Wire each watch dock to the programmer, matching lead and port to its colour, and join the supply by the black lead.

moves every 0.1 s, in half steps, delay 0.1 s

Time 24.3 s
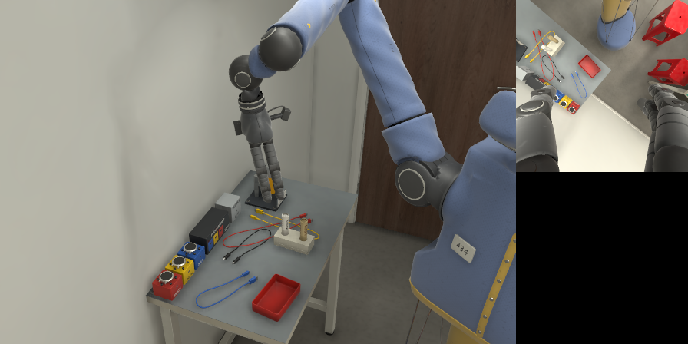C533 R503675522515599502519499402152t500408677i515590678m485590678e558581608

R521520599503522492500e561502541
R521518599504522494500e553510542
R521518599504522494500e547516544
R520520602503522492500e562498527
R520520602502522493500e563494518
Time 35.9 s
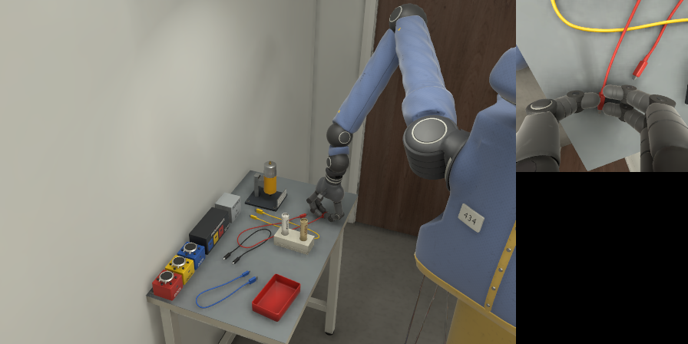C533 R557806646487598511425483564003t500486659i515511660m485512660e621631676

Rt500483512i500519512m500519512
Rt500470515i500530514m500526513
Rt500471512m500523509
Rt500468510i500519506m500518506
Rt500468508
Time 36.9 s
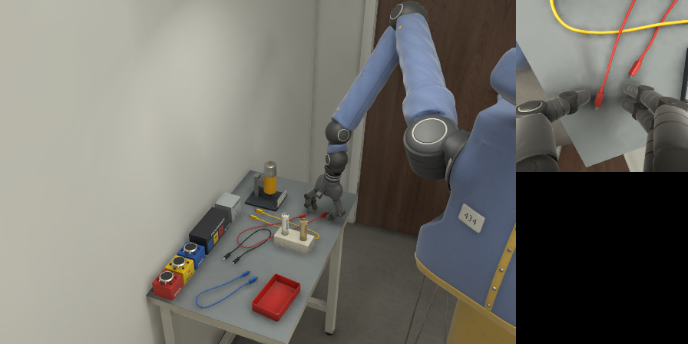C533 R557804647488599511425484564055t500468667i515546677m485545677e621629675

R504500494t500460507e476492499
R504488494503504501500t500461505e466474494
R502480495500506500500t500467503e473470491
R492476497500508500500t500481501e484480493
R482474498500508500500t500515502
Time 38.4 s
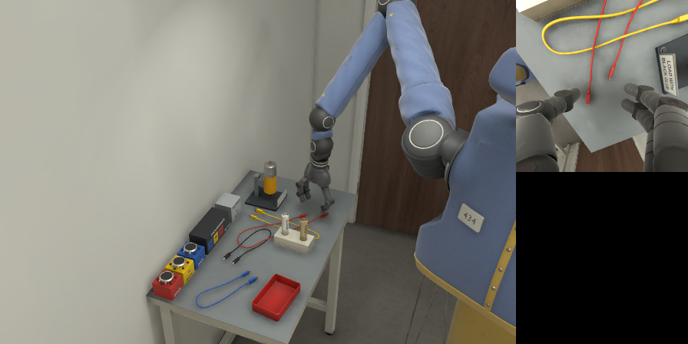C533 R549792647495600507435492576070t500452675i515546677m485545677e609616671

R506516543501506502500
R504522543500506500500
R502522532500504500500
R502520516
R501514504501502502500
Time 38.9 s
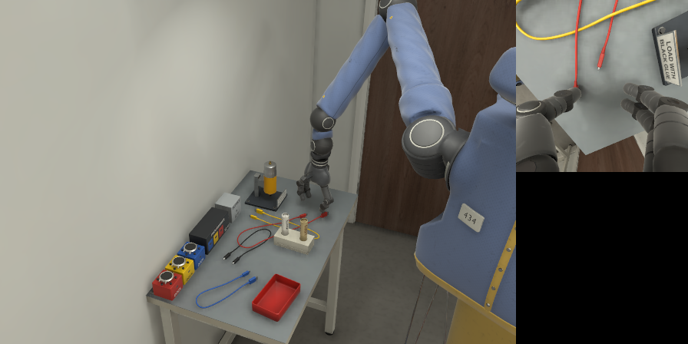C533 R549797657495600507438491578070t500452675i515546677m485545677e610619672

R505506492
R508504486e502514506
R509506484t500498501
R509508484t500496502
R509512484t500494502
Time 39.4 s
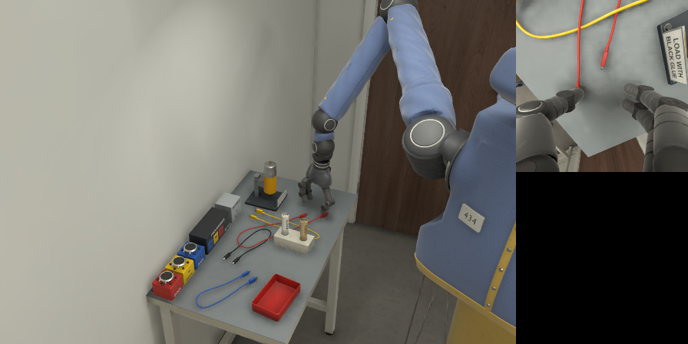C533 R551798655495600506439492579065t500458674i515546677m485545677e611620672

R506516487t500492502
R499516498t500494502
R492510507t500499501
Rt500501500
Rt500504500
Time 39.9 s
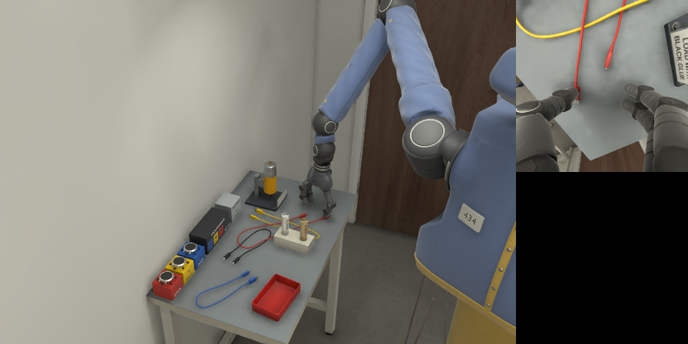C533 R551801654495600506439492579076t500447676i515546677m485545677e610621673

Rt500506500
Rt500507500
R499504498t500502501i500496494m500496494
R503520492502500499500t500500501i500488483m500489483
R508534486499500498500m500489485
R506536489500500500500i500490490m500490490
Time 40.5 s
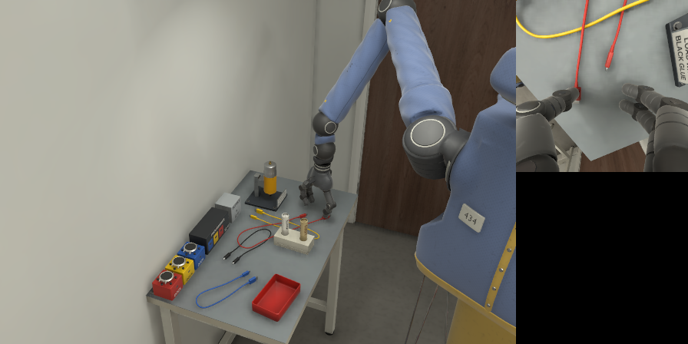C533 R552801653496600505439493579066t500451675i515539670m485539670e609622673

R503534492501500502500i500490497m500490497
R500532496503500501500i500488499m500489499
R500530494502500499500i500488500m500488500
R499530492500498500500t500501496i500501500m500501500
R498528490501498502500t500507495i500502499m500501499
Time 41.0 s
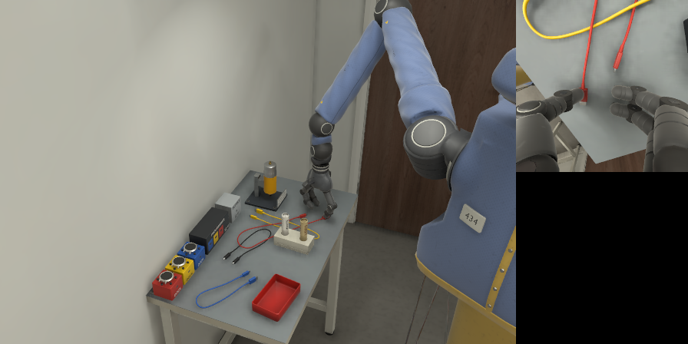C533 R554803651502600497439503579042t500458673i515522660m485522660e606623673

R498524490503500501500t500513495i500499497m500499497
R498516488503500501500t500517497i500494497m500494497
R496514489501500502500i500495498
R496512491t500513495i500493499m500493499e496520506
R496508491503502503500t500508494i500497500m500497500e498518505
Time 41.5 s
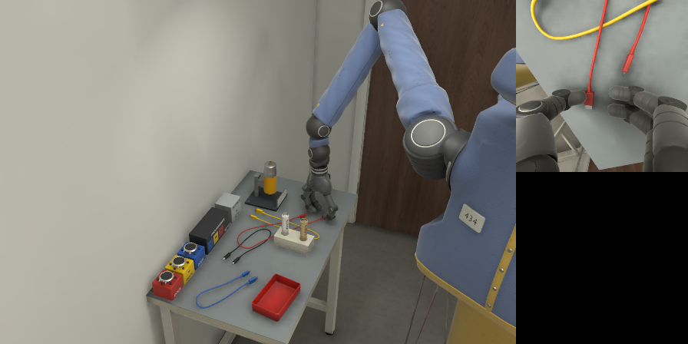C533 R555806649506599492438510578032t500465665i515519657m485519657e603625674

R498508488t500503496i500500501m500500501e495514504
R503502480t500499498i500497502m500497502e494510502
R508496471t500501498e496508501
R512496470t500503498m500497501e494508502
R512498470t500505498i500498500e493508503
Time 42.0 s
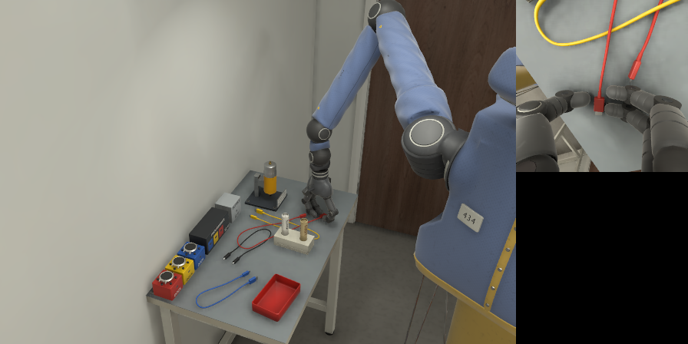C533 R555807645505600493439509579021t500471659i515515659m485514659e603627674

R508498477503500501500t500505499e494508502
R508500482503500503500t500506501i500503501m500503501
R506502489506500504500t500506501
R503504492508500505500t500502501i500501501m500500501
R502504495509500507500t500504499i500496499m500496499
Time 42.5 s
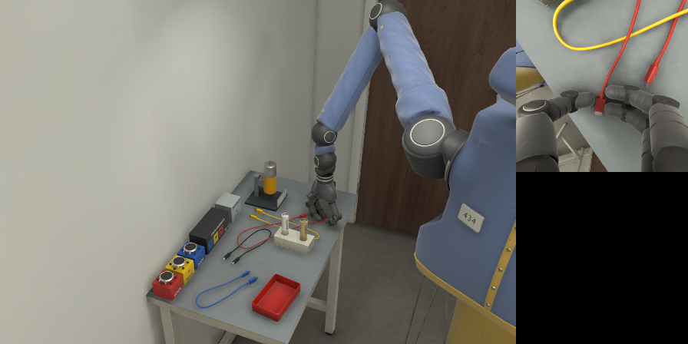C533 R558808640503600496439505579014t500479658i515515659m485515660e604627675

R500504496509500507500t500504497i500494498m500494498
R501504497506500504500t500504498
Rm500495499
Rt500502500i500498500m500496500
hold
Rt500501501i500499500m500497500
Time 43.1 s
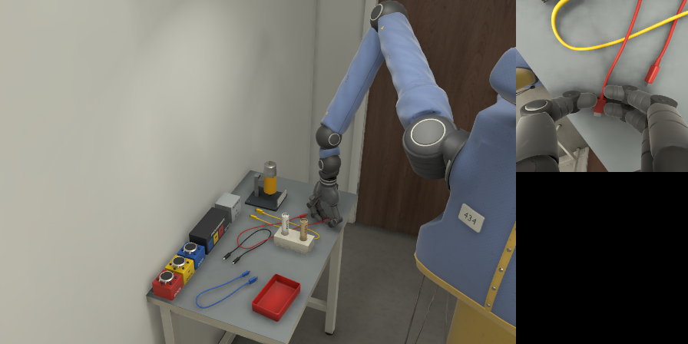C533 R558808640498600502439498579009t500481657i515512659m485514659e605628675

R499504498
R499506498m500498500
Rt500500501
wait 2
Rt500502500i500498499m500496499
Rt500506498i500495498m500494498
Rt500510496i500493496m500491496
Ri500492496m500490496
R499506498
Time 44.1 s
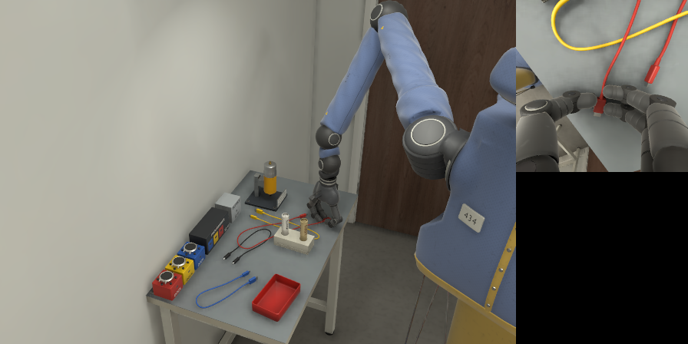C533 R558808640498600501439498579009t500481657i515510659m485514659e605628675

Rt500510496
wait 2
R499500498
R499494498
R499486498
R499476498
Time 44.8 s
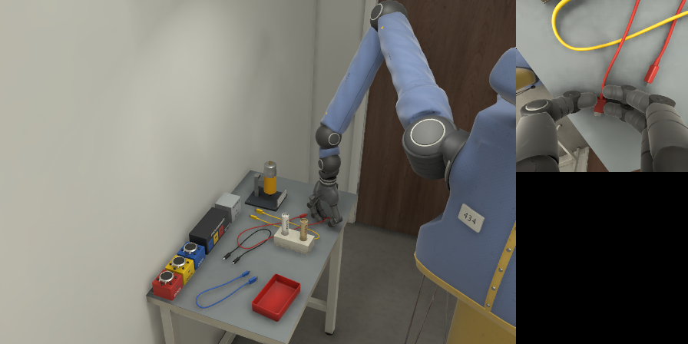C533 R558808640498600502439498579008t500481658i515510659m485513660e605628675

R501466497
R501462497e517480493
R501474497
hold
hold
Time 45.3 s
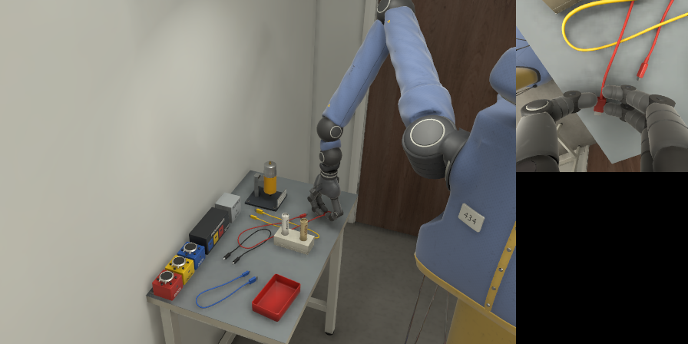C533 R558801640498600502439498579008t500481658i515510659m485514660e609622673

R497498499
hold
Rt500511495i500493497m500489495
hold
R499498496
R479486489502494499500
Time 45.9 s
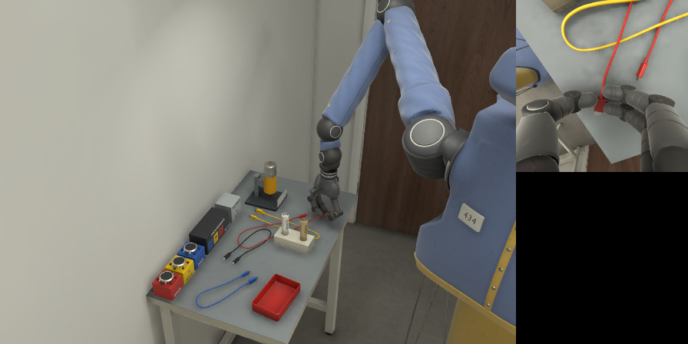C533 R558801640498600502439498579007t500482658i515510660m485514660e609622673

R452468480502486499500
R434446480500472500500t500511494i500492496m500488495
R428430485500454500500e480470486
R441416497500446500500e497458482
R456404513499444498500e514444475
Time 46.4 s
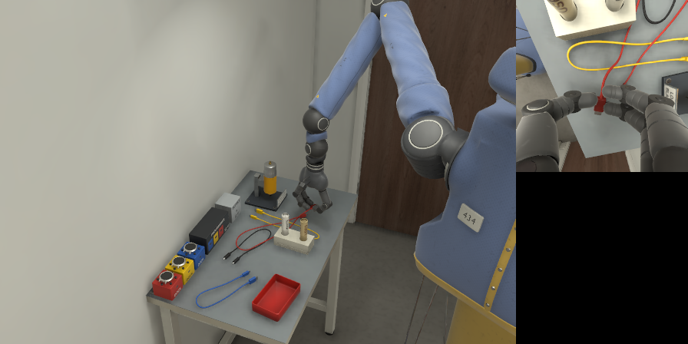C533 R545790637498600501423498564007t500482659i515509660m485513661e604617671

R465398525499444498500e523438470
R465400526502444499500e523440470
R450414515502444499500
R430434497499444498500
R411466477499444498500
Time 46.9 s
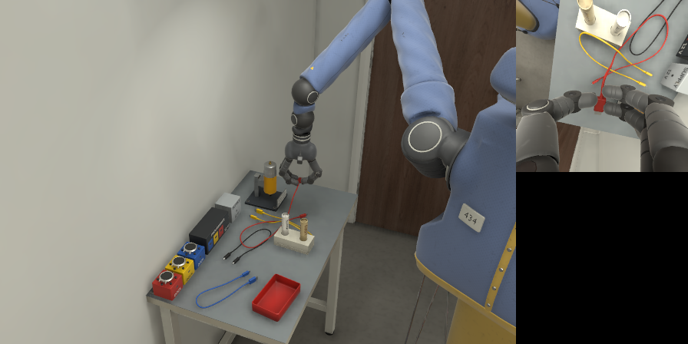C533 R531764641499600501401499511007t500482659i515509660m485513661e608600663

R402494463500444500500
R400510453502444499500
R401514450502444499500
R408520450502444499500
R418532450500444500500e400554502
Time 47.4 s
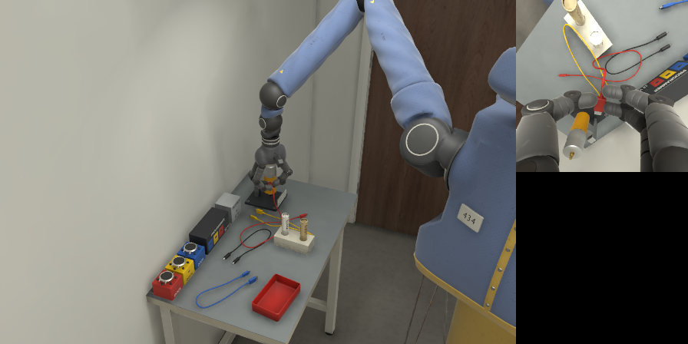C533 R508763632500600500407500464007t500482659i515509660m485513661e584603661

R443558453500444500500
R466582457501444502500
R480596460503444501500
R482596460503444501500
R466580462503446501500
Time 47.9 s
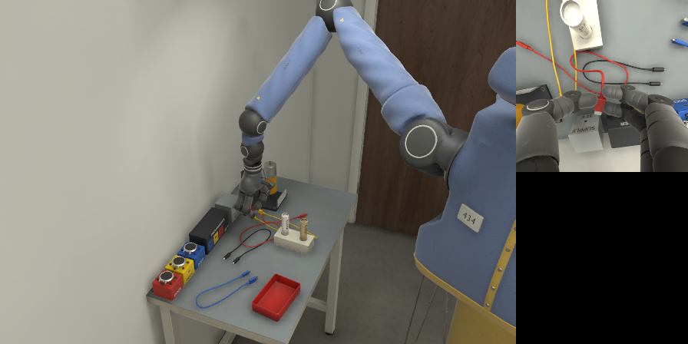C533 R493781620501600501438501422007t500482659i515509660m485513661e559618661

R445562463501450502500
R440540472500464500500
R452522480500478500500
R472508487501490502500
hold
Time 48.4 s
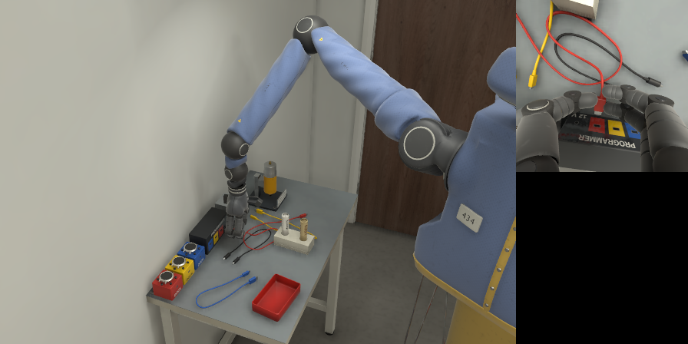C533 R480797612501600501473501404007t500482659i515509660m485513661e543634658

hold
hold
hold
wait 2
R503496501
R503496501
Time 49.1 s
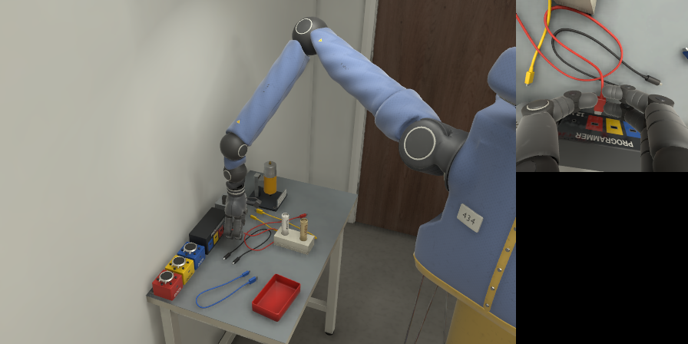C533 R479798611500600501474501404007t500482659i515509660m485513661e542635658

hold
hold
R491500505
R481502512
R480502510
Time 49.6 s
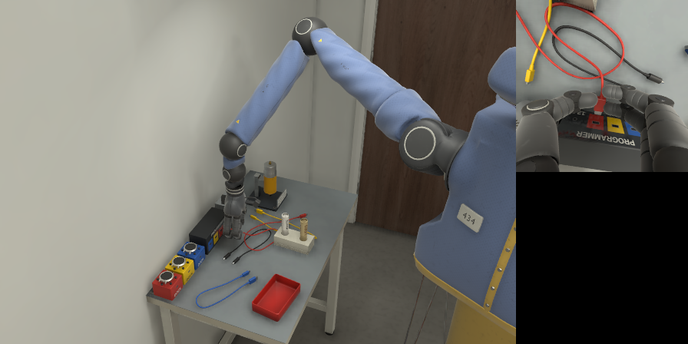C533 R478798612500600501474501404007t500482659i515509660m485513661e541635658

R486500508
R495498504
hold
hold
hold
hold
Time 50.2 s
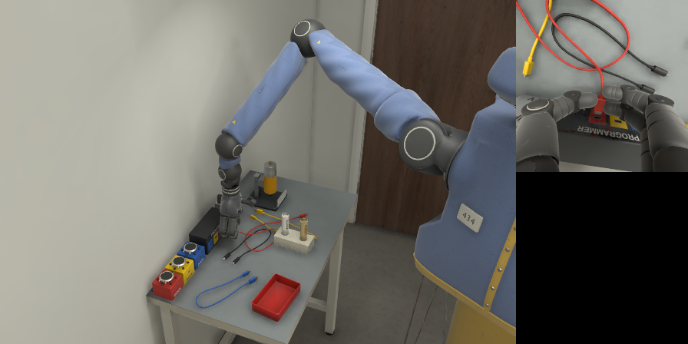C533 R475799614500600501474501404007t500482659i515509660m485513661e540637658

R493496503
R486496503498500501500
R488500502
R494504502
R496504501
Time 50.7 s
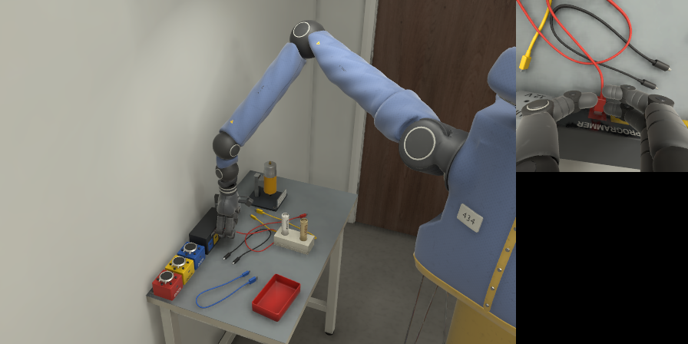C533 R472799614500600500474501404007t500482659i515509660m485513661e540637658

R496504501
R498502501
R498502501
R498502501
hold
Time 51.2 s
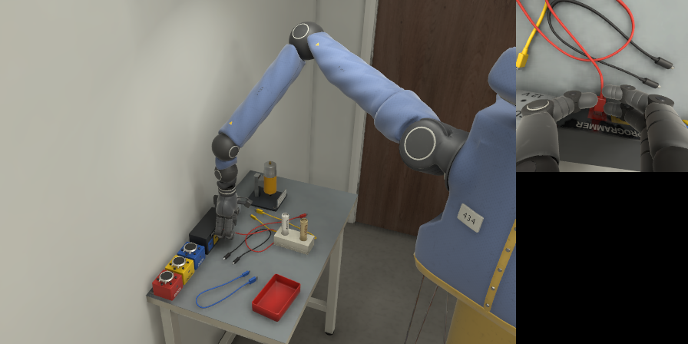C533 R471801615500600501474501404007t500482659i515509660m485513661e539639657

hold
R498502501
R496502501
R496502501
hold
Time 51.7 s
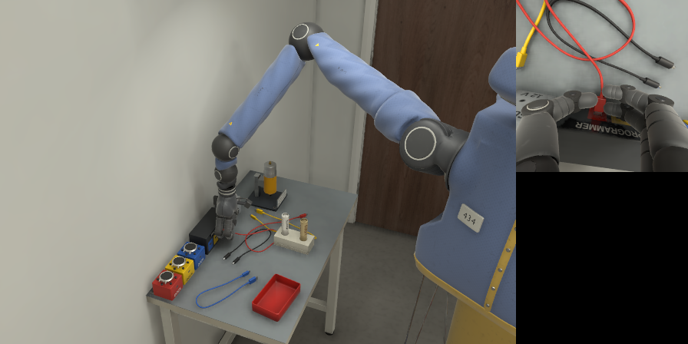C533 R471801615500600501474501404007t500482658i515509661m485513661e539639657

hold
R495496504496500501500
R493492505493500503500
R493494505502500499500
R491496504513502495500
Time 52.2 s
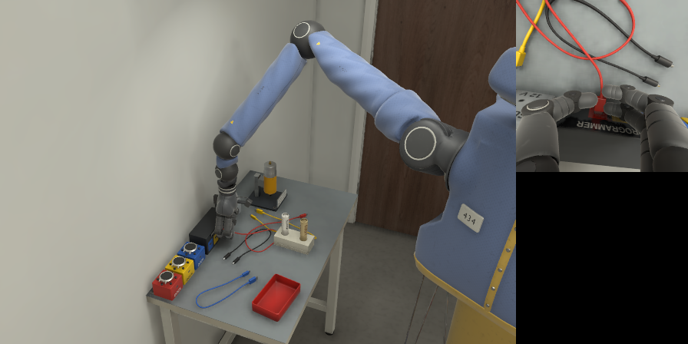C533 R470801615499600498474498404007t500482659i515509660m485513661e540638658

R490496502507502497500
R489496504496500501500
R488496507
R488496507
R491498504
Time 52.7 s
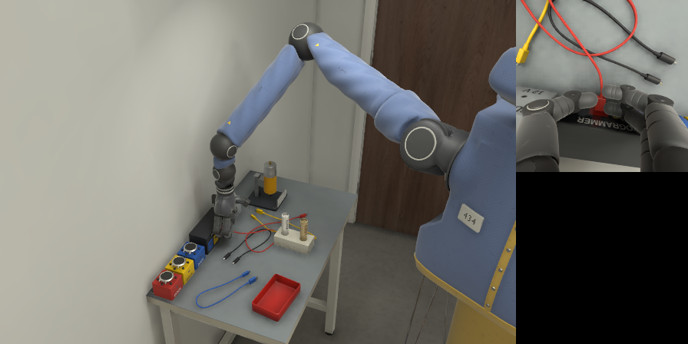C533 R469800616500600501473501404007t500482659i515509660m485514661e538639657

R489496504
hold
R489494504
hold
R488498502
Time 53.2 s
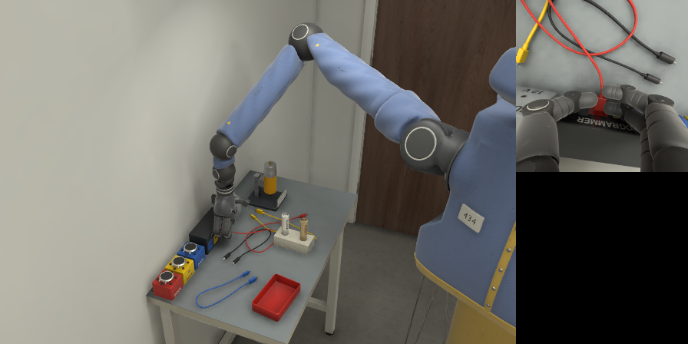C533 R469800615500600501473501404007t500482659i515509660m485514661e538640657

R489498504
R490498506
Re499512503
R490496508
hold
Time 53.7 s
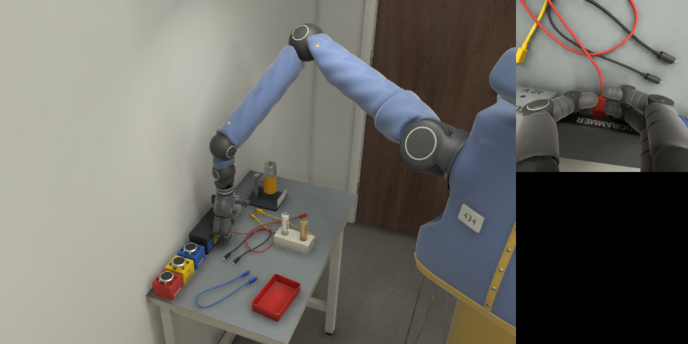C533 R469801615500600501473501404007t500482659i515510661m485514661e538640657

R490496506
hold
hold
R488494507
hold
R488494507
R487496505t500512494i500491495m500487494
hold
R488498507
R488496509
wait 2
R488496507
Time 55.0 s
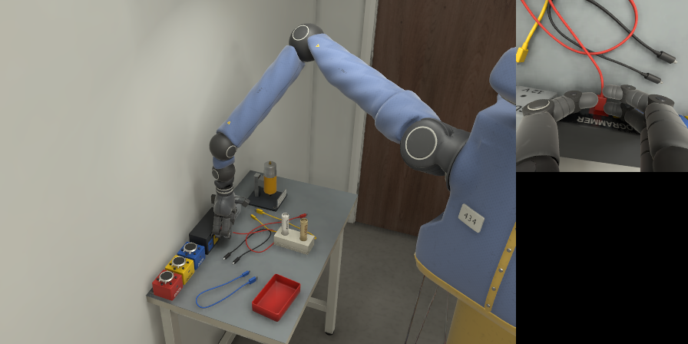C533 R469800616500600501473501404007t500482659i515510661m485514662e538640658

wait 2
R491496505t500510494i500492495m500488494
R494496502t500504497i500500497m500497496
R496496501t500496499i500510499m500506498
R500496500t500493500i500513500m500509499
R504496499t500493501i500512501m500510500
Ri500506500m500509500
R506488498t500499500i500502500
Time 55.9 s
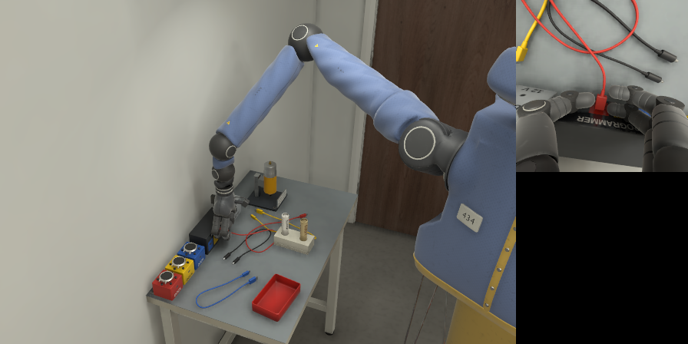C533 R468801616500600501473501404022t500477659i515521660m485521660e539640658

R507482497m500501500
R511472496m500498500
R517466493
R522458491
R525456488
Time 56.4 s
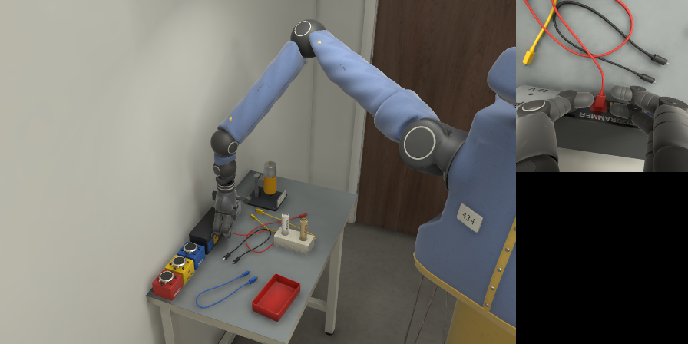C533 R470797615500600501473501404026t500475658i515523660m485524660e541636658

R518472491
R509488496
hold
hold
R521502526500496500500t500504500i500496500m500496500
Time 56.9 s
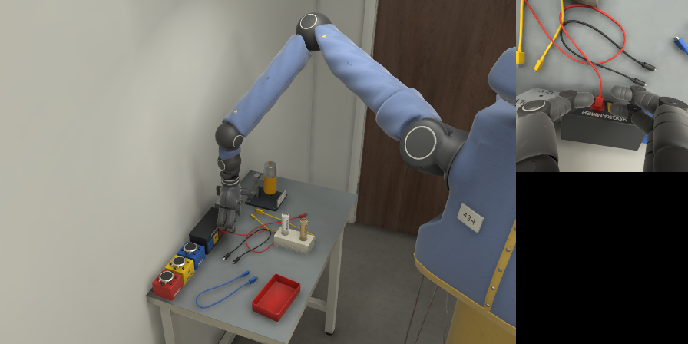C533 R474790613500600501473501404025t500475659i515523660m485523660e544632659

R540506553500490500500i500495500
R554508573500486500500t500504500m500495500
R562510581502484499500t500501499i500498499m500499500
R563512585502484499500t500501500i500499500m500498500e532472505
R561514586500484500500t500502499i500497499m500498499
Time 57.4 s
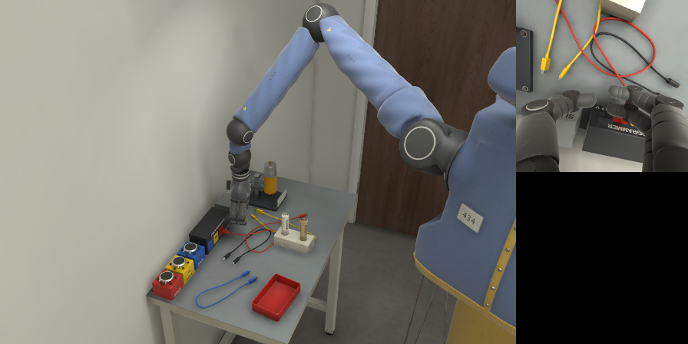C533 R484793628500600502483502402016t500480658i515519660m485519660e550624659

R560512582500484500500t500501500i500500501m500499500
R558510578502486499500t500503499i500497499m500498499
R549508565502488499500t500500501i500501501m500500501
R535506546503490501500i500501500
R518502525
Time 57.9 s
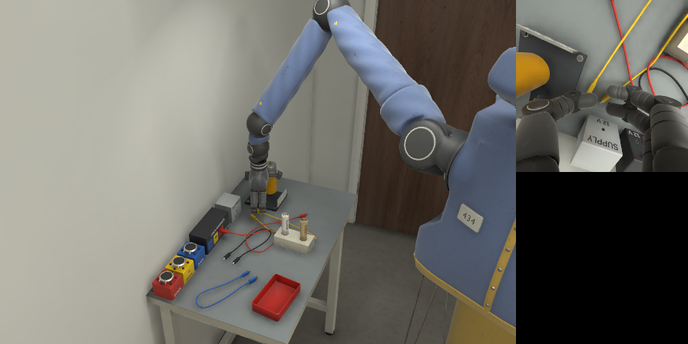C533 R499797649501600502496502400012t500482658i515517660m485517659e557616659

hold
Rt500498500
R505498502498502501500t500497500
R505500502
R508518505496498501500t500497501i500499500
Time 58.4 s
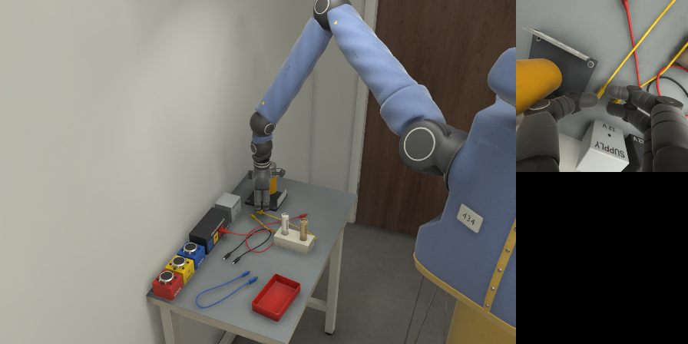C533 R500797652500600503499503400013t500483658i515518660m485518660e558616659

R510536509496496501500t500497501
R509542507496498501500
R508536505
R507520502497502503500
R507506502
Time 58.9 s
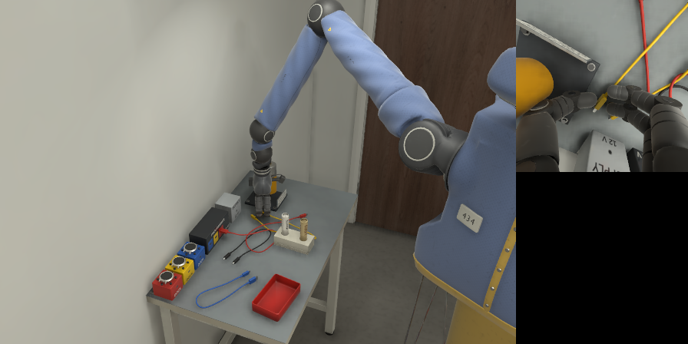C533 R501806653501600503504503400014t500480659i515517660m485518660e553621659

hold
hold
Rt500505500i500495500m500495500
hold
Rt500505500i500495500m500495500
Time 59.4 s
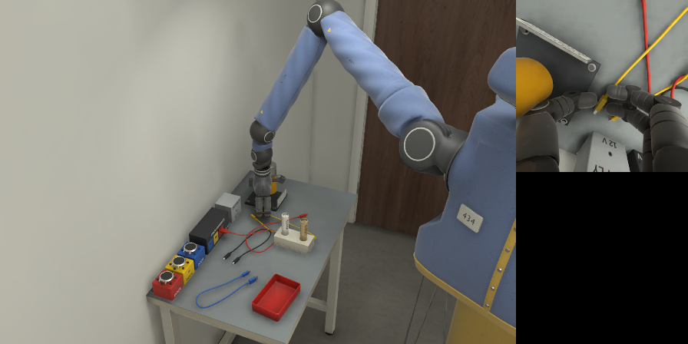C533 R501806654501600503504503400010t500482659i515515660m485516660e553622659

Rt500504500i500495500m500495500
Rt500504500i500495500m500495500
Rt500504500i500495500m500495500
Rt500499500i500495500m500500499
Ri500495500
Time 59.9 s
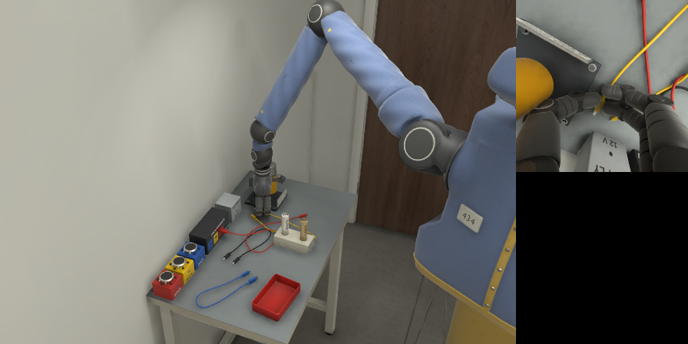C533 R501806654501600502504502400000t500487660i515508660m485511661e553622660

Rt500501499i500500499m500498499
Rt500504498i500500499m500496499
Rt500506497i500498498m500494498
Rt500507496i500497498m500493497
hold
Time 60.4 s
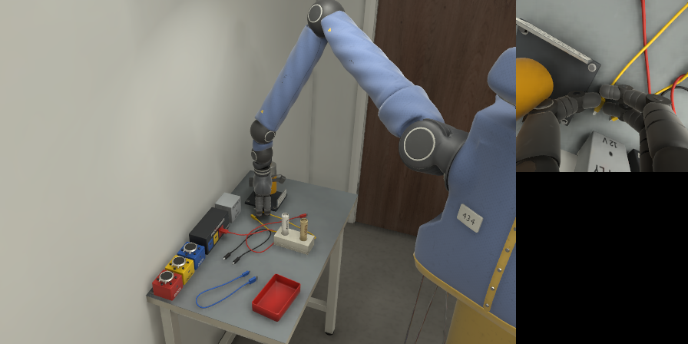C533 R501806654501600502504502400000t500487659i515505659m485511661e553622660

Ri500498499
hold
hold
R507494497
R507488497
R506478500
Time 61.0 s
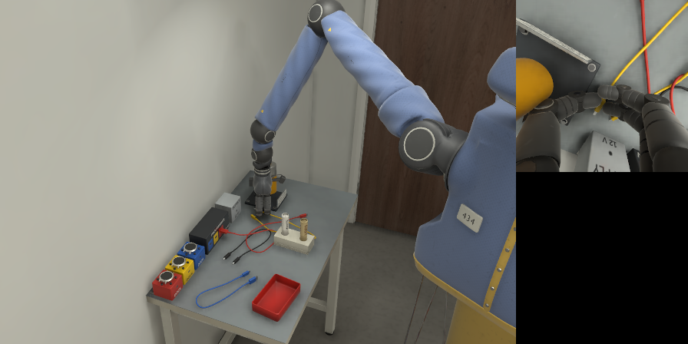C533 R501806653501600502504502400000t500488659i515503658m485512661e554621660

R507470502
R507460502
R507458502
R507470502
R505486502
